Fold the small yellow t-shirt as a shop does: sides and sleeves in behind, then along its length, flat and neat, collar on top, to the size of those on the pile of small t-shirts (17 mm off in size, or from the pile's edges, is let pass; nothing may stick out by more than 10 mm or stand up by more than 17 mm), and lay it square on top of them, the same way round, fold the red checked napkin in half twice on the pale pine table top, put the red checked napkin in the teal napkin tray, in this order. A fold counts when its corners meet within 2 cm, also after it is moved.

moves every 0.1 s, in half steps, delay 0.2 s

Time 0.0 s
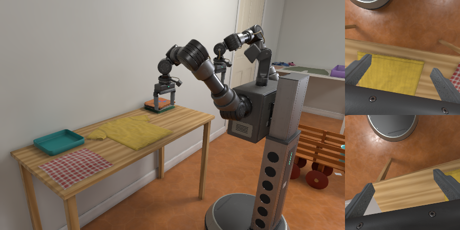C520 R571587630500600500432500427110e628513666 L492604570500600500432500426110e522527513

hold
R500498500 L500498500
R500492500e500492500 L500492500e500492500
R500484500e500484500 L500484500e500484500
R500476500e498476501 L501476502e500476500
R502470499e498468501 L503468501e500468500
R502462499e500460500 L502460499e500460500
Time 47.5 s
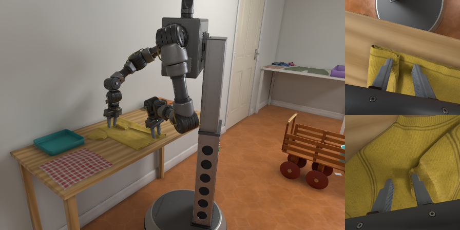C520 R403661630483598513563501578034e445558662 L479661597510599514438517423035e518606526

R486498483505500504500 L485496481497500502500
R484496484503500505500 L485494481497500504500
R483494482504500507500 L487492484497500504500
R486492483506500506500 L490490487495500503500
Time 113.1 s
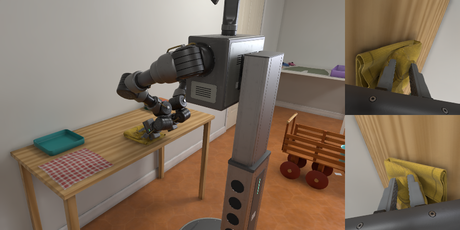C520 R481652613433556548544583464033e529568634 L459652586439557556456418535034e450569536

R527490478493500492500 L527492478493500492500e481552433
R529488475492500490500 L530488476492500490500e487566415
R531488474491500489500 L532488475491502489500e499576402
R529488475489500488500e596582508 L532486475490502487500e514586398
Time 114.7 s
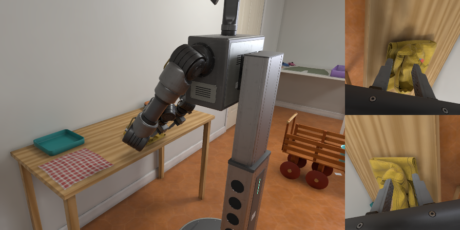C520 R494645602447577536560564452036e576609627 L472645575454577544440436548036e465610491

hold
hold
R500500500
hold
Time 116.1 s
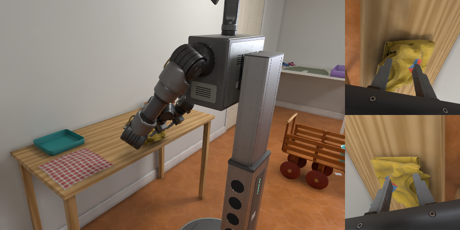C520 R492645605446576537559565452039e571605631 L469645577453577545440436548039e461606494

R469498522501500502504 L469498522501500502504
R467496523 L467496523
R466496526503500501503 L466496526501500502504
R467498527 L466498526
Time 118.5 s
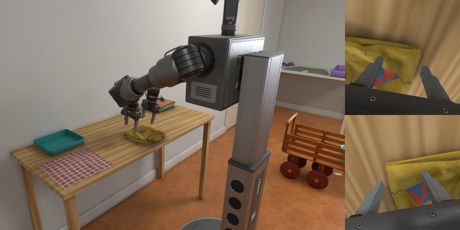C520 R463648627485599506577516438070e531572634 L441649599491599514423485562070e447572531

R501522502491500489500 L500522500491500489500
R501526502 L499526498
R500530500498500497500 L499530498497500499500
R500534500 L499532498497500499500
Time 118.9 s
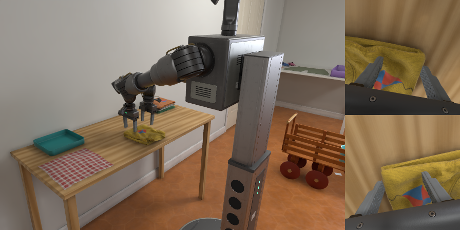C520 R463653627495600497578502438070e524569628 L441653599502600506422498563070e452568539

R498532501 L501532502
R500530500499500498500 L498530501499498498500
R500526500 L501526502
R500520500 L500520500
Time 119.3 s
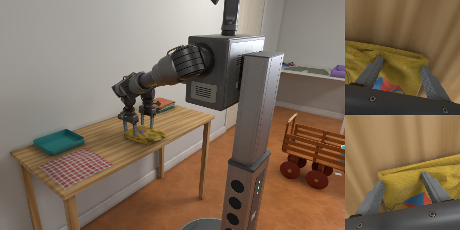C520 R463659627496600496578501438070e521570623 L441659599503600504422499563070e457569543

R502516499 L502516499
L499510498
R500504500
hold
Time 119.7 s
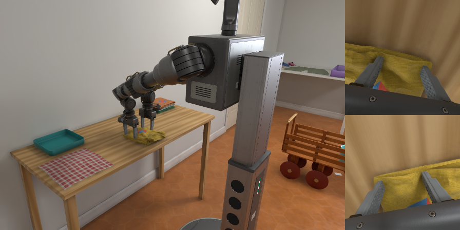C520 R463663627497600496578500438070e520570620 L441663599503600504422500562070e460569546

hold
R500496500 L502496499
R500490500 L502490499
R500482500 L500482500499502498500
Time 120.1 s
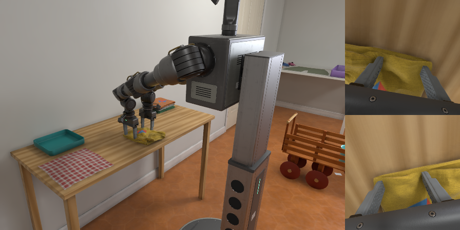C520 R463663627497600496578500438070e520570620 L441663599503600504422500562070e460569545

R500474500 L500474500
R500470500499502498500 L501470502
R502472499 L502472499
R504476495 L503476496
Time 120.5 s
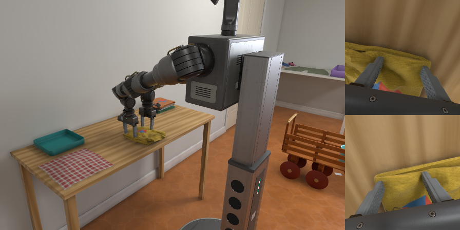C520 R463659627497600496578500437070e521569623 L441659599504600504422500563070e457568543

R508480493 L507478492
R517482489 L517482489
R521484484 L520482482
R525486479 L525486479
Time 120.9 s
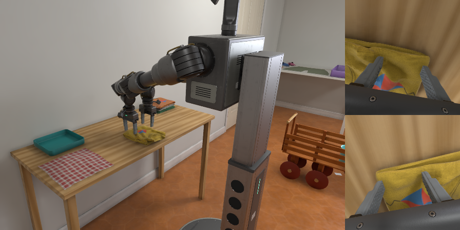C520 R464654626497600496578500437070e524569627 L442654599504600504422500563070e453569539

R524488477e524508528 L525490479e484508470
R522492481e518500524 L522494481e484504479
R518498488e511498517 L517496486e490502485
R510500492 Le496502493
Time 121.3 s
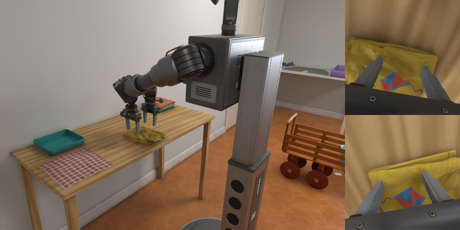C520 R469652622497600496578500437070e529571632 L446652595503600504422500563070e449571533

L503500498
hold
hold
R499504498 L503504501
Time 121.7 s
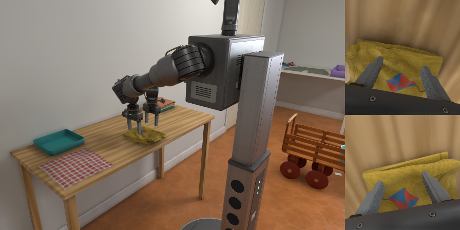C520 R470652621497600496578499437070e530571633 L448652593504600504422500563070e448571532

R499508498 L503510501e499496503
R500516500e500498500 L500516500e500496504
R500520500e500498500 L500520500e502498503
R500524500e501502497 L501524502
R499526498 L500524500
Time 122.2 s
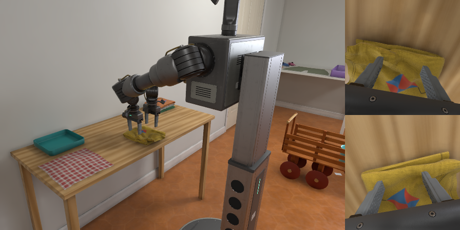C520 R470654621497600496578499437070e529571633 L448654593504600504422500563070e448571533

R499526498501500502500 L502524499
R498524497 L502526499
R499524498 L503526501
R499524498 L501524502
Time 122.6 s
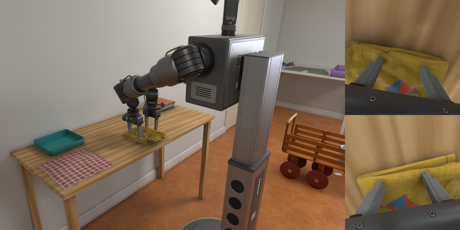C520 R470659621497600496578500437070e529573631 L448659594504600504422501563070e450573534

R501518497 L501518502
R499514498 L500512500501498502500
R500508500 L500508500
L500506500500500500500
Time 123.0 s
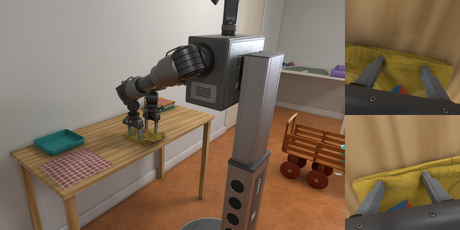C520 R470663620497600496578500437070e529574629 L449663594504600504422501563070e452574534

hold
hold
L500504500
hold
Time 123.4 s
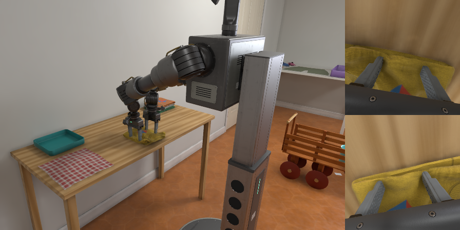C520 R470663620496600496578500437070e529575629 L449663594503600504422500563070e452574535

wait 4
R501498502498498501500 L500498500
R501490502 L498490501
R502478503 L498478501
R501468502499500498500 L500468500
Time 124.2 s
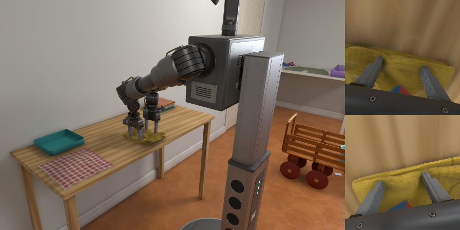C520 R470663620496600496578500438070e529574630 L449663594503600504422500563070e452574534

R502468499 L501468497
R504472495e501484513 L504474495e487486493
R511478491e506484519 L510478490e483486489
R519480485e511484524 L519480485e480486484
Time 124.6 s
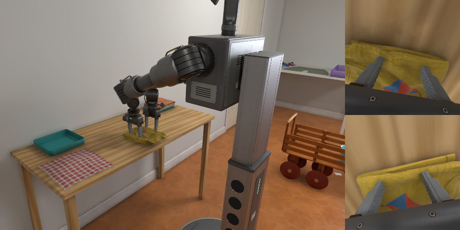C520 R470657620497600495578500438070e529572632 L449657593503600504422500563070e449572533

R529486477500500500500e516490525 L527486478e479490479
R532488475e518492524 L532490475e480492481
R530494479e513494520 L530494476500500500500e484494484
R523498483e510496513 L522496481e489496488
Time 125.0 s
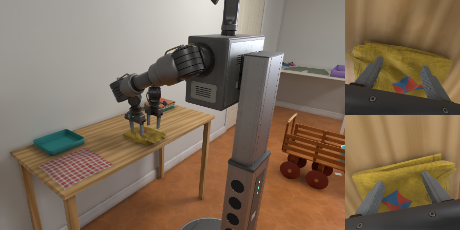C520 R475653616496600496578500438070e532569638 L454654590503600504422500563070e445569529

R513504490e503496505 L511504491e495496496
R504508495e498496501 L503510498e499494503
R500514500e495496498 L500514500e500496504
R500520500e495500496 L500518500e502500503
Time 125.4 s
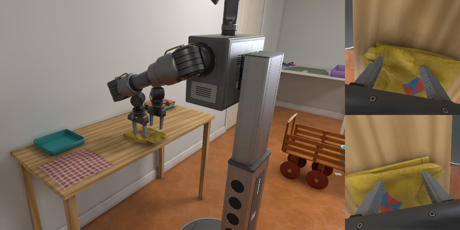C520 R478654614496600495578500438070e534568639 L457654587503600504422500563070e443568528

R500522500e497504495 L500522500e504504503
R500522500 L502522499
R501522497 L502524499
R502524499 L500524500
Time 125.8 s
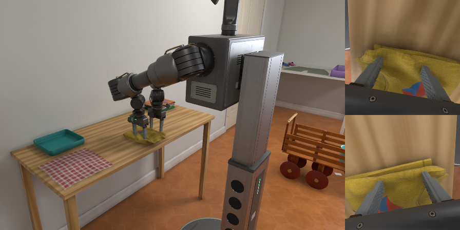C520 R478658614497600495578500438070e533569638 L457658587503600504422500563070e444569528

R500522500 L500522500
R498520501 L500520500
R500516500 L500516500
R502514499 L499512498
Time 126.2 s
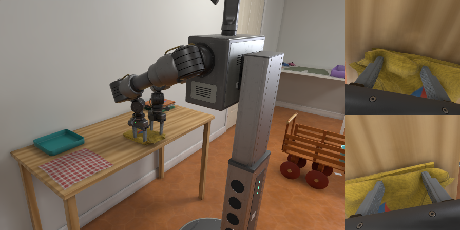C520 R478663614497600495578500438070e533571637 L457663587503600504422500563070e445571529

L500508500
hold
hold
hold
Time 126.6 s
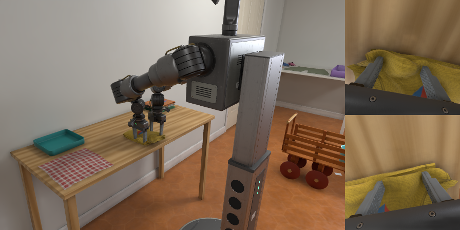C520 R478664614496600496578500438070e533572636 L457664587503600504422500563070e446572529

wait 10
R500502500 L499502498
R500496500 L499496498
R500488500 L500486500
R500478500 L500478500
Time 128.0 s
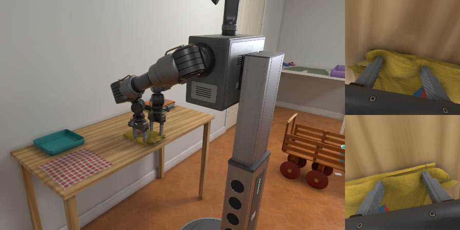C520 R478663614496600495578500438070e533572637 L457663587503600504422500563070e446572529

R500472500 L500472500
R500468500e494476510 L500470500e488476502
R500470500e491470509 L500470500e487474505
R501474502501500497500e491472509 L499474498e489472504
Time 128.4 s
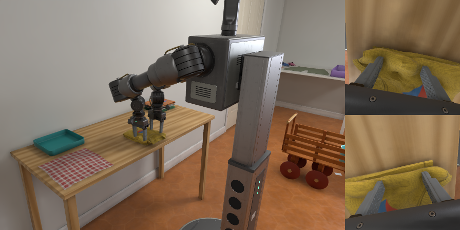C520 R478658614496600495578500438070e533569639 L457658587503600504422500563070e444569529

R501478506e493476508 L495476498e489474501
R500478512500500500500e497474511 L487478498e488476502
R500480521e500472516 L482478496e486472499
R500482525e502476515 L476482495e486476496
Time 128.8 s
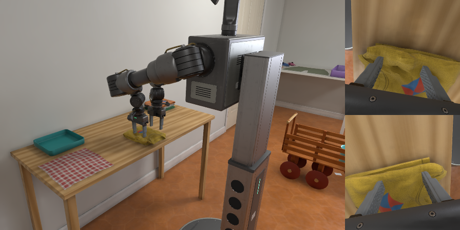C520 R478653615497600496578500438070e532563641 L455653587503600504422500563070e441563529

R499484528 L472484495
R499488528 L472488495
R499492523 L476492495
R500494516 L484494495
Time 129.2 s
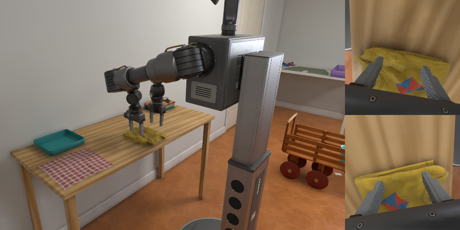C520 R478650621497600496578500438070e533559644 L450650586503600504422500563070e438559527

R500496509
hold
hold
hold
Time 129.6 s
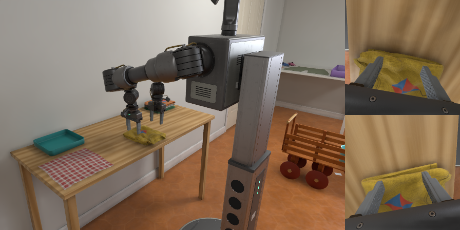C520 R478649623497600496578500437070e533558644 L448649585503600504422500563070e438558527

hold
R494500501 L499500507
R488500502498500501500 L500500516
R481500506497500502500 L499500528501500497500
R477502508497500502500 L499502535503500496500
R470502508497500504500 L499502544
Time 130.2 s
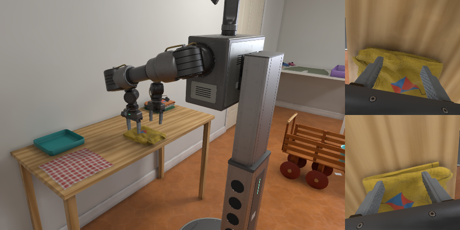C520 R476649624496600495578499437070e532558644 L448649588504600504422500563070e439558529

R465502508496500505497 L499502548503500498497
R464502509494500506500 L500500550505500497500
R466504509494500506500 L499502548505500497500
R471504509494500506500 L500504546505500497500
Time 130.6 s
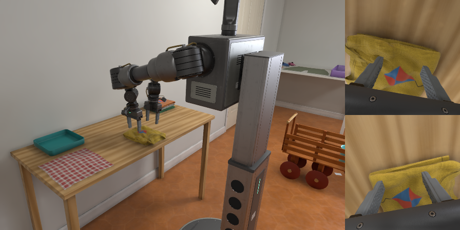C520 R469650625494599491578499438067e529558640 L448649598506600507422501563069e445558537

R472504507494500506500 L500504541505500497500
R478506505496500505500 L501506534505498497500
R481508503496500505500 L500506530505500497500
R488510502496500505500 L501508522503500498500
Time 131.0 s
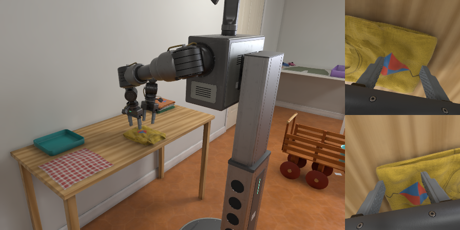C520 R463651627490599487578500438067e526558637 L448650606509599510422501562067e452558544

R491510500494502506500 L501508518503500498500
R496516500 L500512509503500498500
R500522500498500501500 L500516504503500498500
R499530498 L500526500
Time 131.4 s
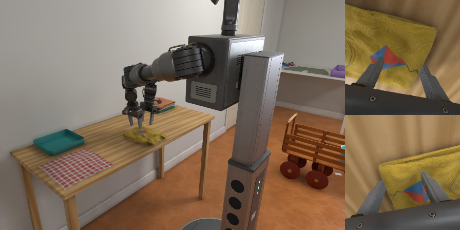C520 R462653627487598484578500437067e526560636 L448652610510599512422500563067e457559548

R500536500 L500536500
R502536499 L500540500
R501530502 L501536502e548522524
R501522502500500500497 L500526500e537516518
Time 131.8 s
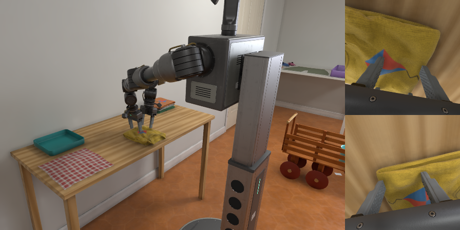C520 R461660627488598484578499437067e524564631 L448659610511598513422501563067e463563551

R502518499 L500518500500500500497e529514511
R499510498 L500510500500500500496
L498504501500500500509
L498502501
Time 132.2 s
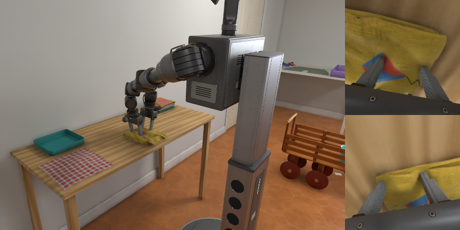C520 R462663627487598484578499437064e523566628 L448663610511598513422501563065e469566554

hold
R499504498500500500503
hold
hold
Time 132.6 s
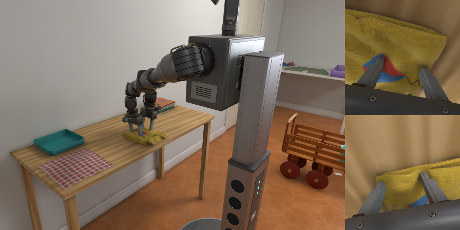C520 R461663627487598484578500437067e523566628 L448663610511598513422501563066e469566554

R502502499500500500497 L500502500
hold
hold
R500504500500500500490
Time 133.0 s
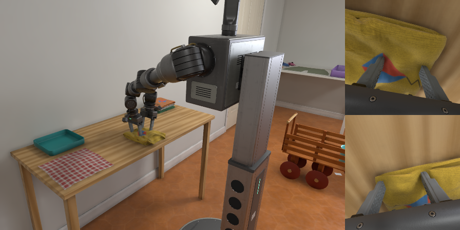C520 R462663627487598484578500437066e524566629 L448663610511598513422501563066e469566554

hold
R500502500499500498510
hold
hold
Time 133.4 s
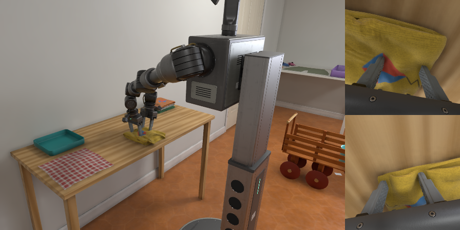C520 R462663627487598484578500437056e523566628 L448663610511598513422501563066e469566554

hold
hold
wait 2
R502500499 L500498500e488494495
R502496499 L500494500e476490490
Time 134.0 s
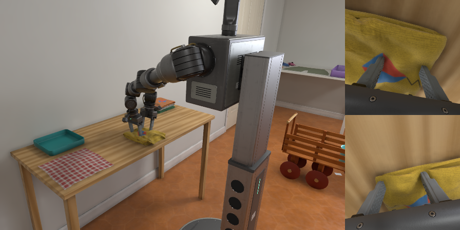C520 R461663627488598484578499437066e523566628 L448663610511598513422501563066e469566554

R500490500502500499500 L498488501e470486487
R500484500 L500484500
R500480500502500499500 L500478500
R502478499 L500474500
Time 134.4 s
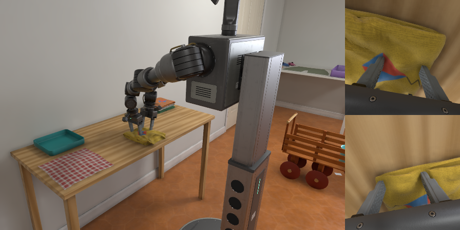C520 R461662627488598484578500437066e524565630 L448661610511598513422501563066e464563551

R499476498502500499500 L500476500
R500476500503500498506 L499478498501500502510
R498480497 L499482494
R499484489502500499517 L496486484500500500520
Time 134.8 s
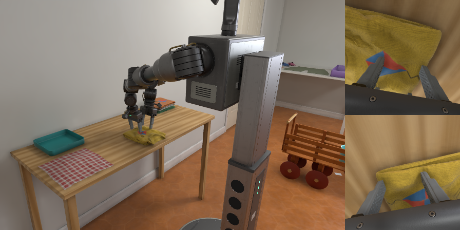C520 R461657627488598486578500437066e524562632 L448657610511599513422500563066e458560549

R496486480 L494488473
R493488472500500500527 L491488468500500500510
R491488464 L490490465
R490490462500500500522 L490492465500500500508
